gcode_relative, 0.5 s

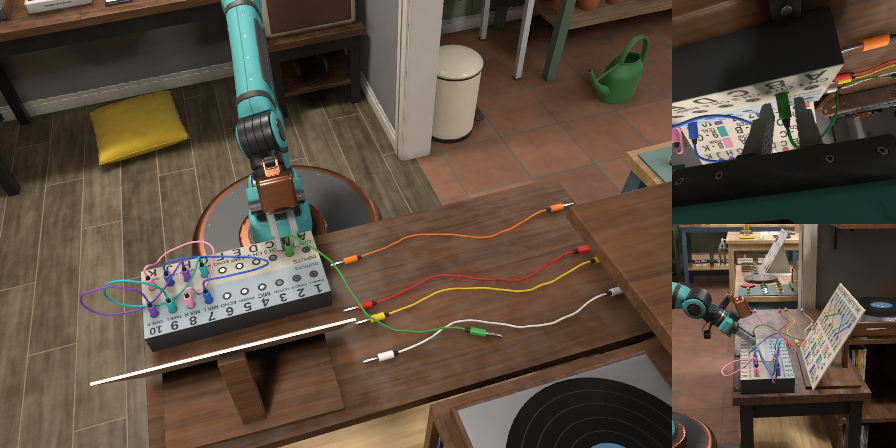R 432 100 873, 76 25 -59, -31 95 0, 24. Camera 1148 280 1726, -67 -7 -74, -5 100 -6

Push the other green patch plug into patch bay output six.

G91 G1 X-6.1 Y-2.1 Z4.1 A-0.2 B0.6 C-0.5 S25.5
